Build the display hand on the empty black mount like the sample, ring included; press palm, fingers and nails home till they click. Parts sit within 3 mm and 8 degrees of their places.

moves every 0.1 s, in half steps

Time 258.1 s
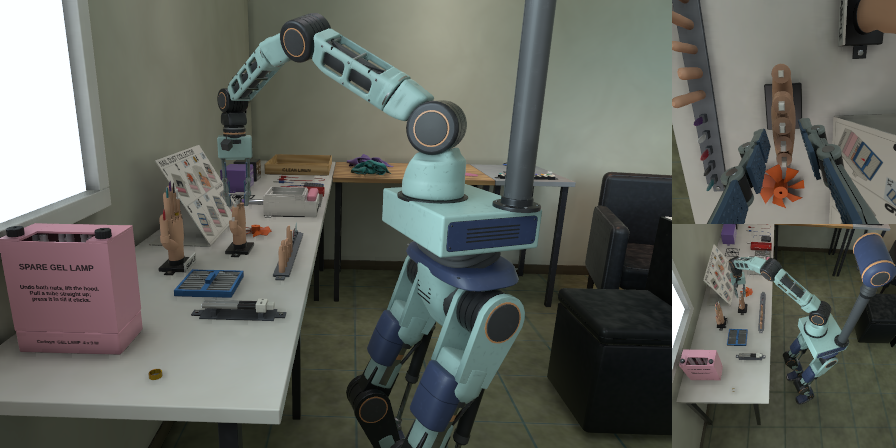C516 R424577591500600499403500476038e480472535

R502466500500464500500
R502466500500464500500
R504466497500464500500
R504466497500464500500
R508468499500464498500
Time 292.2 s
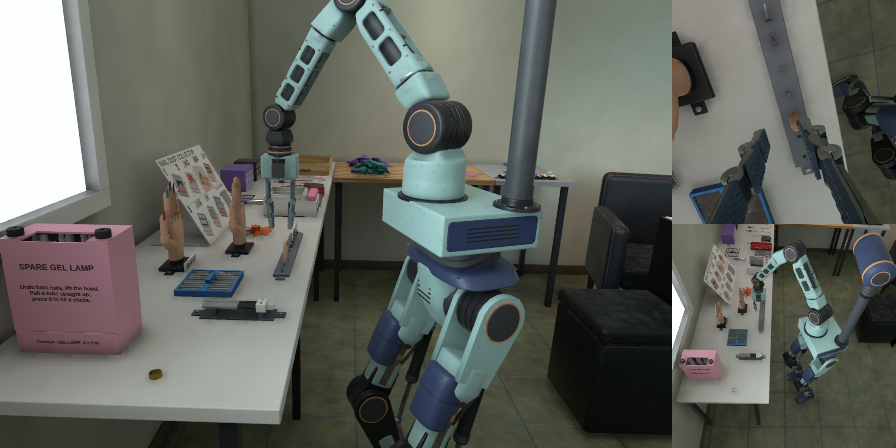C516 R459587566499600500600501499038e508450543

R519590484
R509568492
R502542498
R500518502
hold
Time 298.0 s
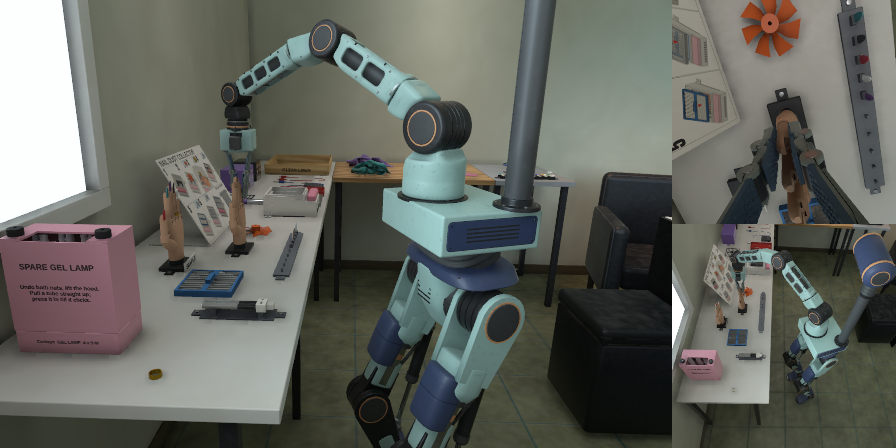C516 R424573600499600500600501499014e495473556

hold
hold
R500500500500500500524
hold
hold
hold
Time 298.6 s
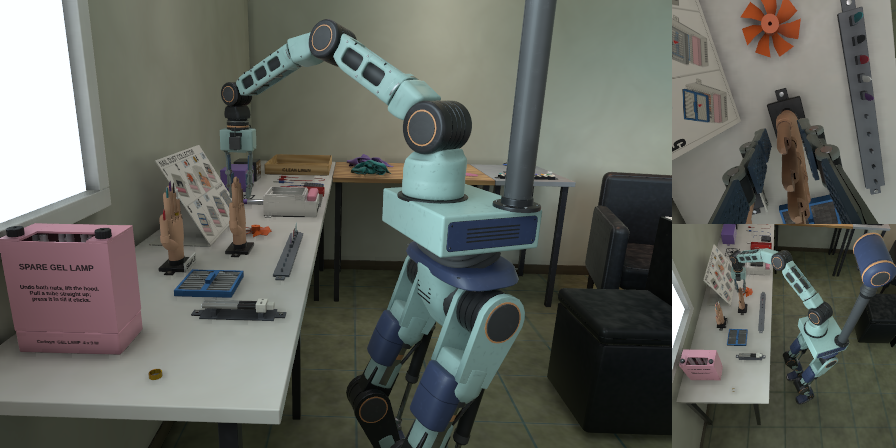C516 R424573600499600500600501499035e494473556

hold
hold
R500492500500500500504
R500468500
R499438496
R499414484
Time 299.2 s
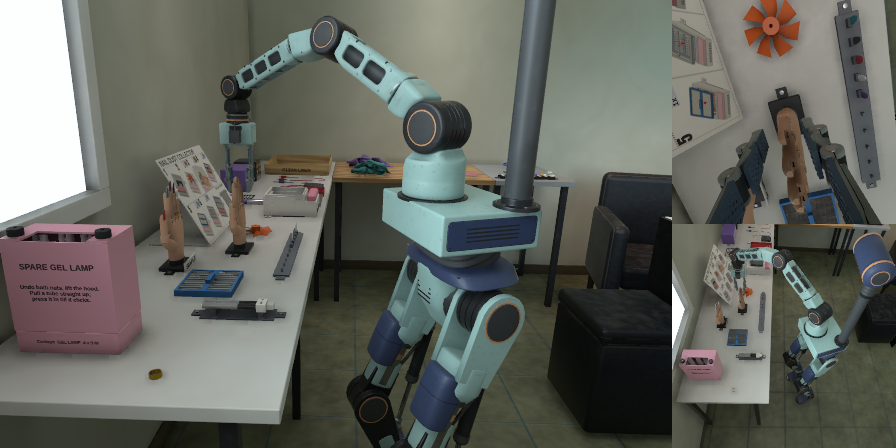C516 R424566600499600500600501499042e496470555

R500406465
R501420441
R499442417
R498474401
R499500396
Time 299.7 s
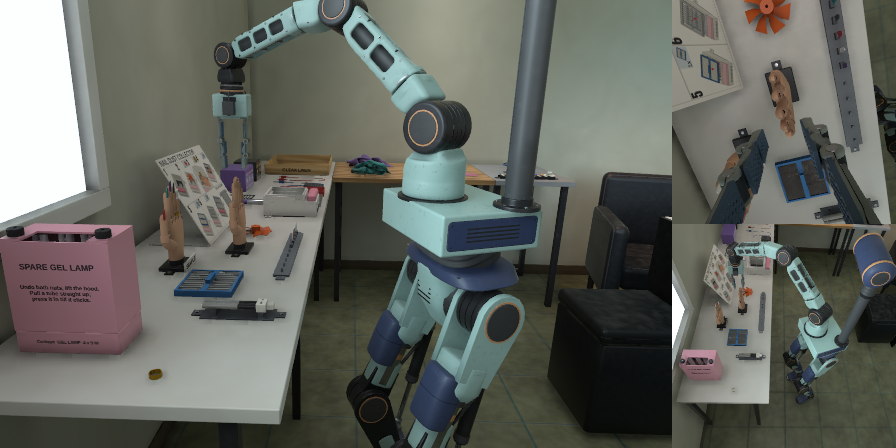C516 R424549585499600501600501499042e501456544

R498518394
R499528396
R499532398
R499534396
R499532396
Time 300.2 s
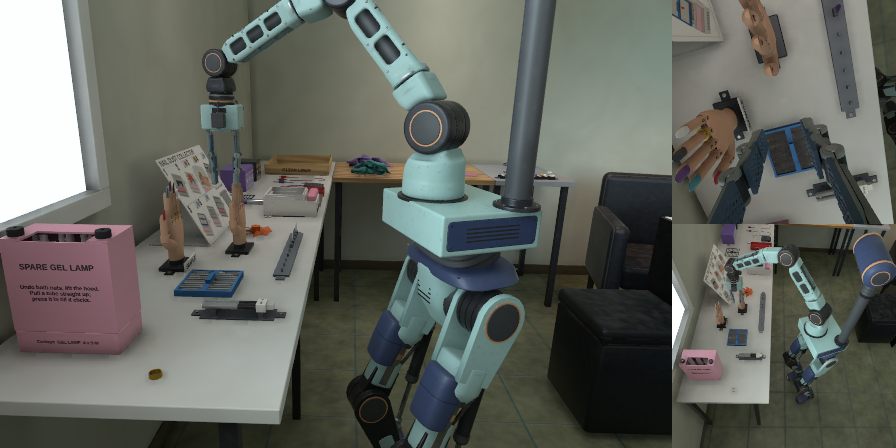C516 R424556554499600501600501499042e501449532

R501534396
R501534396
R498534394
R499532396
R499534396
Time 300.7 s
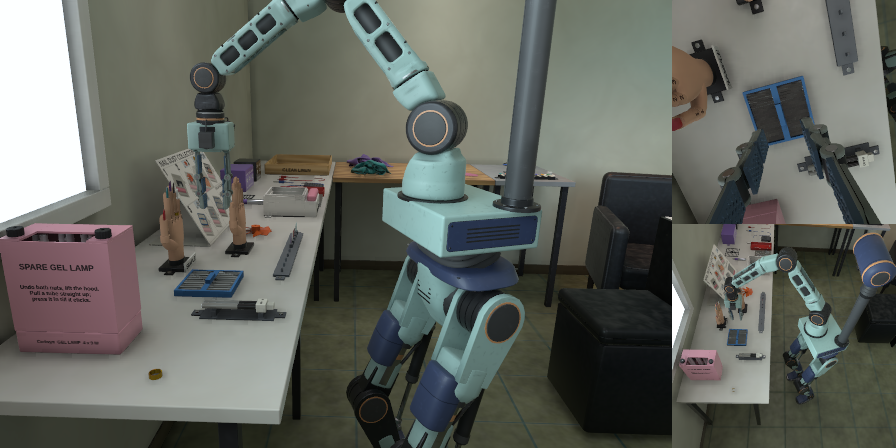C516 R425565525500600501600500499042e498447522

R499534398
R499534398
R499532398
R499532398
R501534396
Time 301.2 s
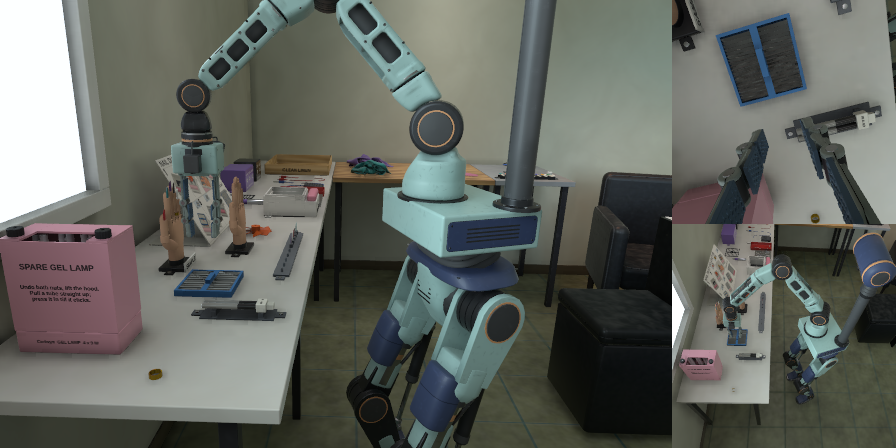C516 R425574497500600501600500499042e492449511

R499534396
R499532398
R499534396
R499534396498500500500
R499534396
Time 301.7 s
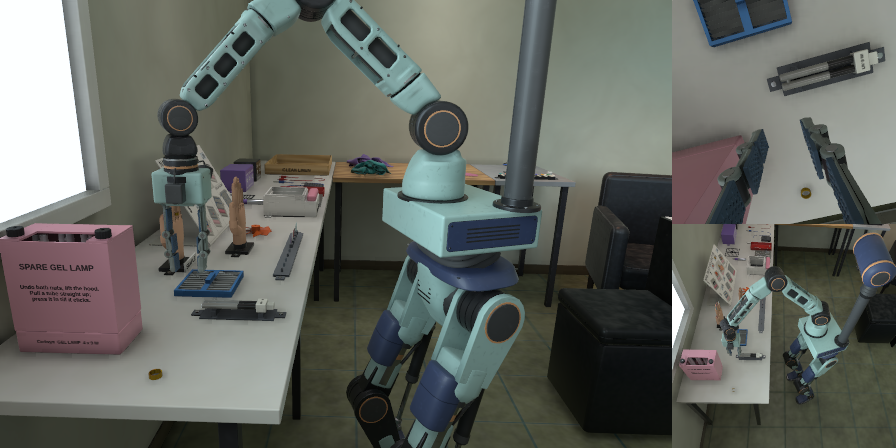C516 R425583469500600500600500499042e484455497

R499534396
R499534396
R499536396
R500538400
R500542402
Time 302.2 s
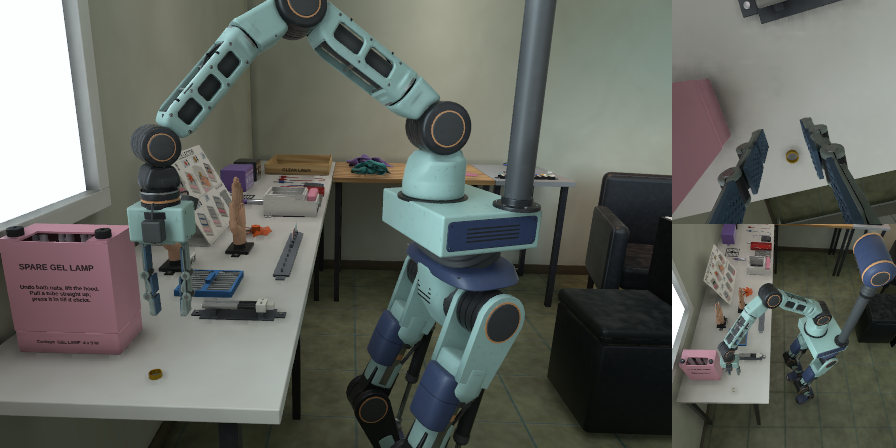C516 R425593441500600500600500499042e479466480

R499544411
R500546435
R501540463
R499524486
hold
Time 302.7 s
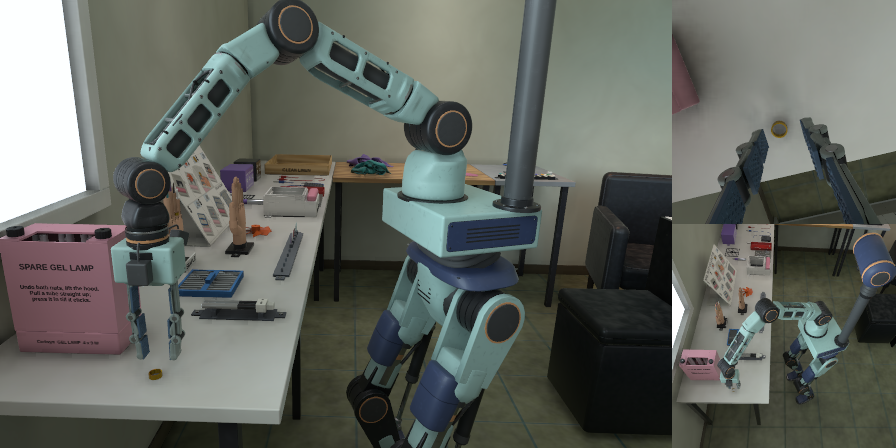C516 R426603426500600500600500499042e476477469

hold
hold
hold
R495520497
R491538494
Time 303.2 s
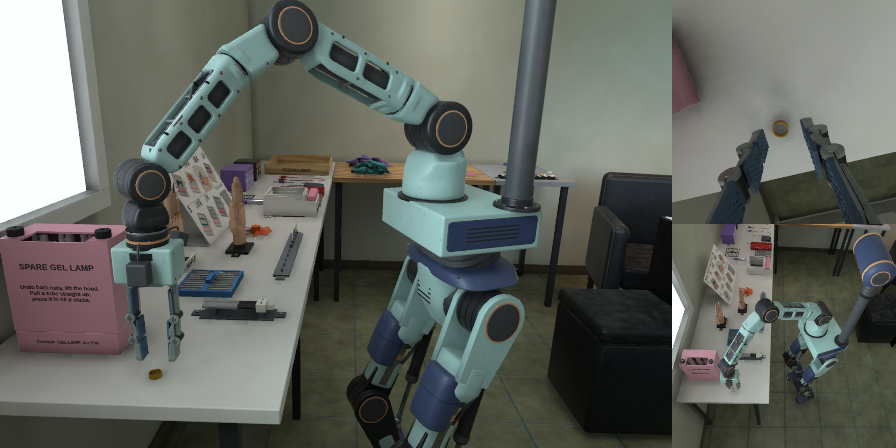C516 R425604426500600500600500499042e475478469

R491542494
R495532497
R500518500500500500500
hold
R500500500
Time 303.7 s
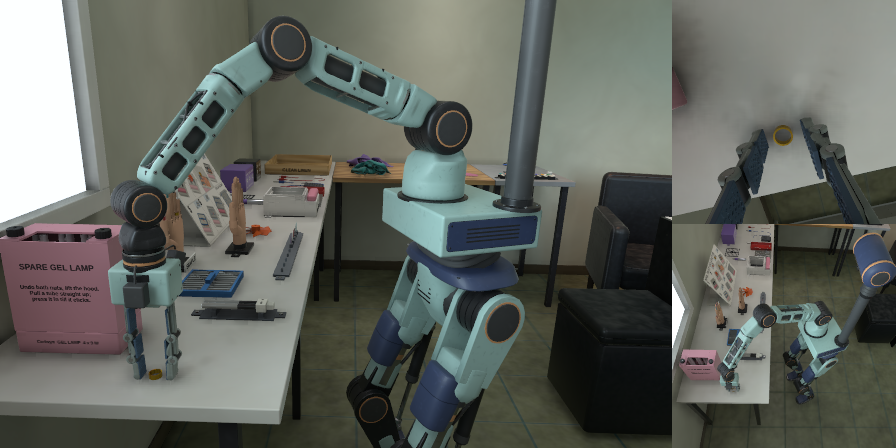C516 R424612425500600500600500499042e473484468

hold
R500500500500500500460
R500500500500500500460
R500500500500500500460
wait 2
R500500500500500500464
hold
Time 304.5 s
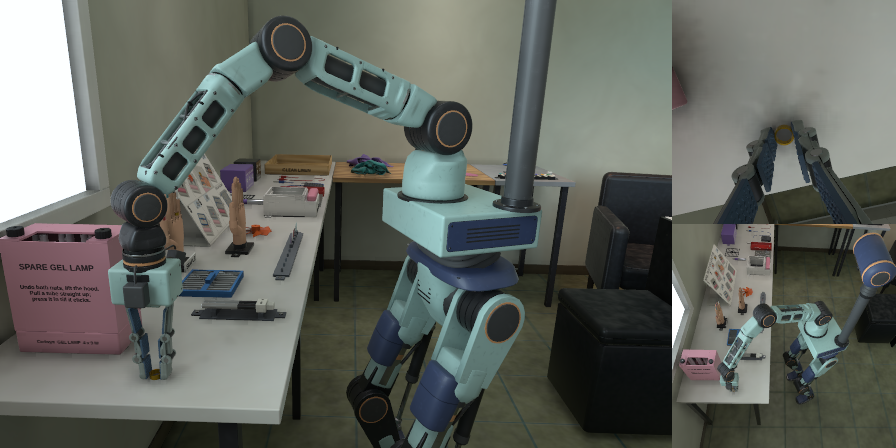C516 R424612425500600500600500499021e473484467

hold
hold
hold
R500498500
R500486500
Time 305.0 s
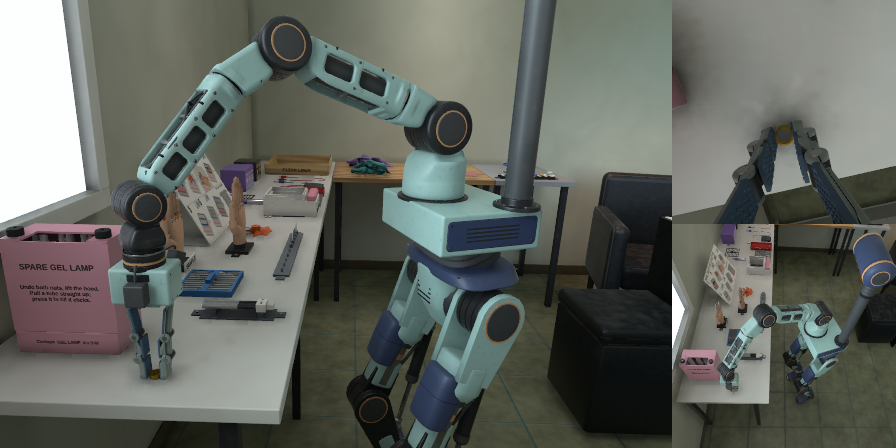C516 R424612425500600500600500499021e473484468

R499472504
R500458531
R501450559
R501448581
R501452593
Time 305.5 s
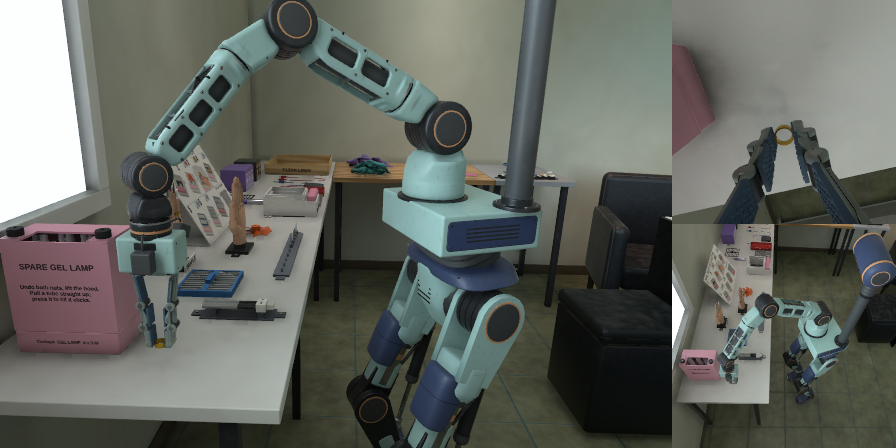C516 R424601436500600499600500499021e476473476

R502456597
R502458599
R502460599
R501460602
R501460602
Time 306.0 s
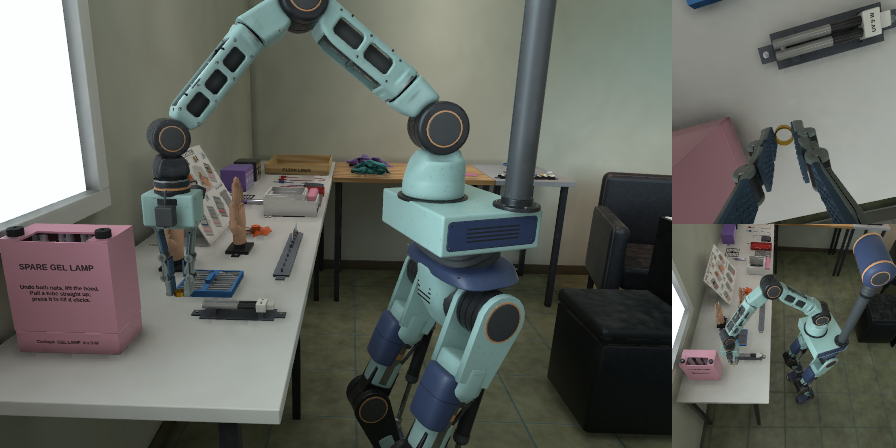C516 R424589463500600499600500499021e481460493

R502462599
R503462601
R501460602
R501460602
R500462600
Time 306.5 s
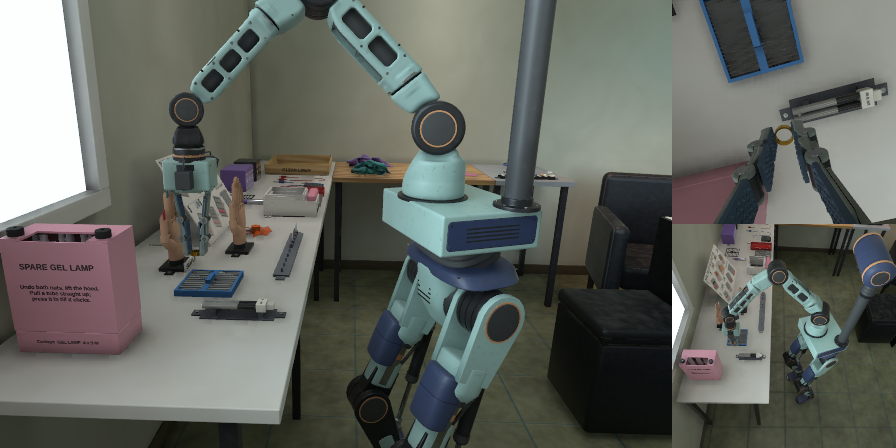C516 R424579491500600499600500499021e488452508

R501462602
R501460602
R500462600
R502462599
R503462601
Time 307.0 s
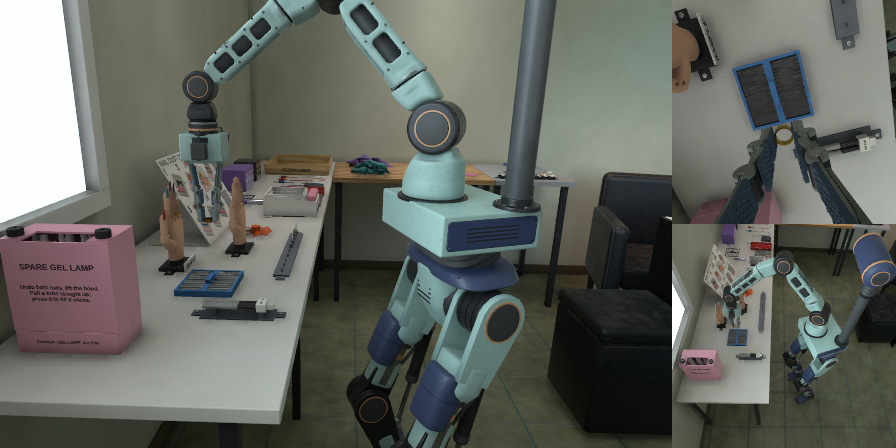C516 R424568518500600499600500499021e496448520

R500462600
R500462600
R501462602
R502462599
R502462599
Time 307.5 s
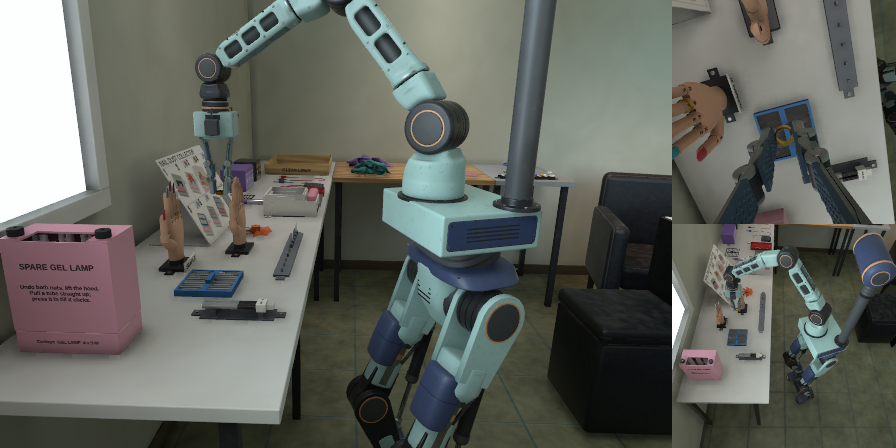C516 R424557546500600499600500499021e500448530

R501460604
R501464602
R501466602
R501468604
R502478606
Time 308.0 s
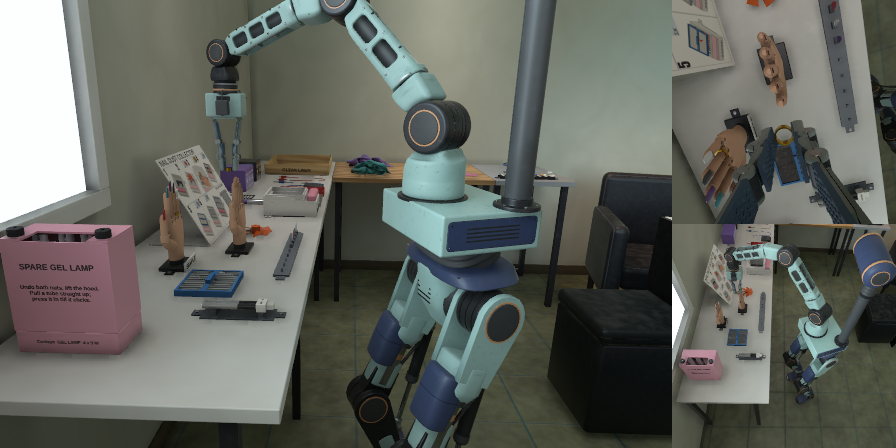C516 R424547574500600499600500499021e501453540

R503494601
R502526585
R500550565
R498552535
R500540512
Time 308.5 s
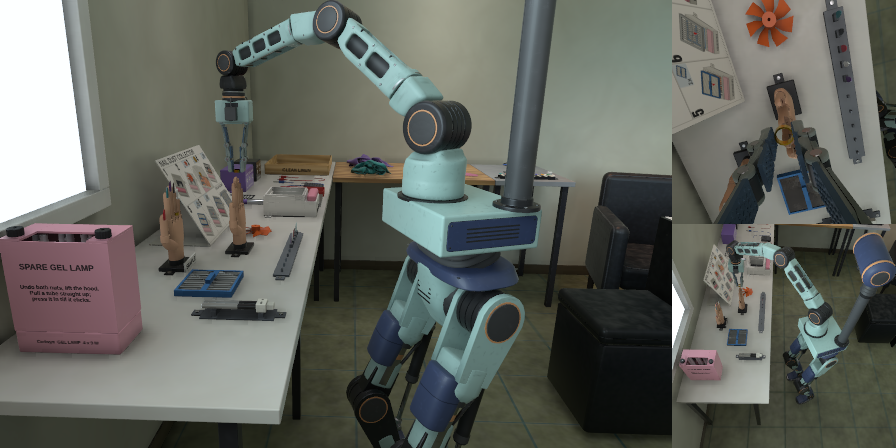C516 R424554594500600499600500499021e497464551

R500520502
hold
hold
hold
R502504498
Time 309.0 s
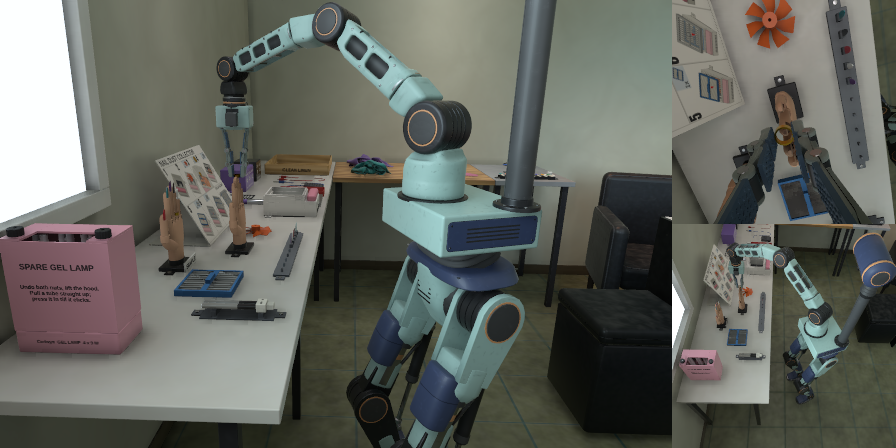C516 R424557594500600500600500499021e497465551

R502510498
R500514500
R500516500
R500518500
R500522500
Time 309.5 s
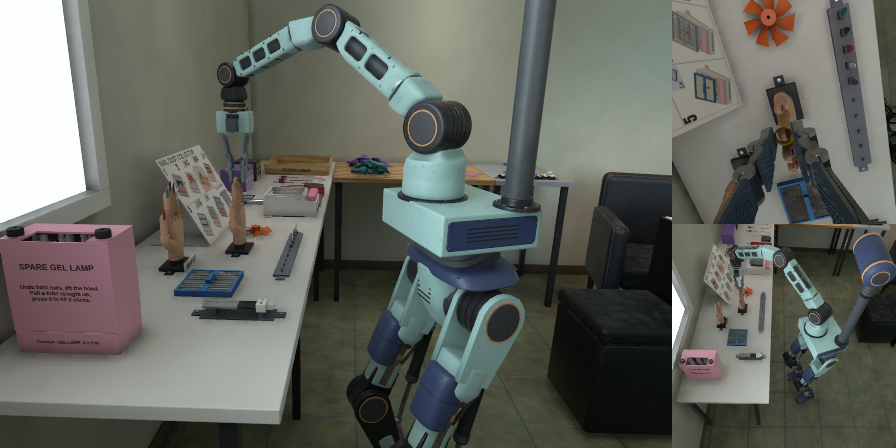C516 R424561594500600500600500499021e496466551

R500526500
R500528500
R500528500
R500528500
R500530500
